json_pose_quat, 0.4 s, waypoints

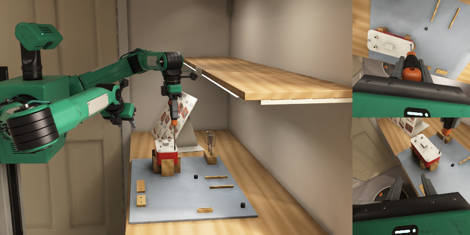R 420 -96 252, 20 74 -64, 96 -27 -1, 46. L 592 24 264, 3 1 -100, 21 -98 0, 32. Base. Camera 594 -1499 577, 0 98 -21, 100 -1 -1
{"right": {"position": [0.420, -0.096, 0.252], "rotation": [0.258, -0.724, -0.545, -0.335], "gripper": 0.046}, "left": {"position": [0.592, 0.024, 0.264], "rotation": [0.003, -0.994, -0.104, -0.013], "gripper": 0.032}, "base": [0.000, 0.000, 0.000]}

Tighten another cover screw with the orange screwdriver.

{"right": {"position": [0.419, -0.096, 0.252]}, "left": {"position": [0.592, 0.023, 0.264], "rotation": [0.004, -0.988, 0.156, -0.016], "gripper": 0.023}}
